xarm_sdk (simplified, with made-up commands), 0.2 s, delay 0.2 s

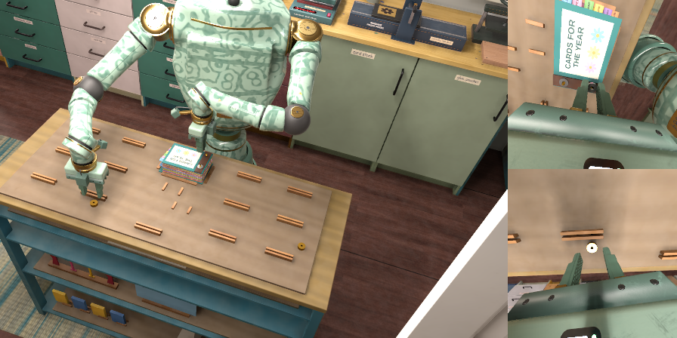R 517 -372 66, -1 0 -100, 8 100 0, 39. L 305 -64 104, 0 0 -100, -97 25 0, 17. Base. Camera 1417 66 1166, -70 3 -72, -5 99 10
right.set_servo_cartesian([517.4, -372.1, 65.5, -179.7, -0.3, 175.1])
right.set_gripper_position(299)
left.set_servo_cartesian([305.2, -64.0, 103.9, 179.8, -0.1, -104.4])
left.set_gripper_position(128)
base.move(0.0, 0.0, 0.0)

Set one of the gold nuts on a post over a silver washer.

right.set_servo_cartesian([518.5, -373.4, 42.2, -179.7, -0.5, 178.2])
left.set_servo_cartesian([307.0, -54.4, 97.4, 179.8, -0.1, -104.4])
left.set_gripper_position(4)
base.move(0.0, 0.1, 0.0)
